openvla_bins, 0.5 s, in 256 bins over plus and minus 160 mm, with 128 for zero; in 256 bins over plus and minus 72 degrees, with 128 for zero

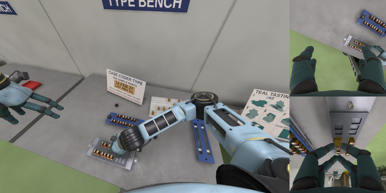R -146 251 495, -47 49 73, -26 72 -65, 10, tips 19 -13 130, 19 14 130, -19 4 131, -19 -6 131. L -390 64 352, 0 67 74, 99 -12 11, 112, tips 19 66 131, 19 -66 131, -19 -66 131, -19 66 131. Base. Camera 620, 0 -67 -74

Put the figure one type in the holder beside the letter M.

127 129 128 128 128 128 0 128 128 128 128 128 128 128 128 128 128 128 128 128 128 128 128 128 128 255 128 128 128 128 128 128 128 128 128 128 128 128 128 128 128
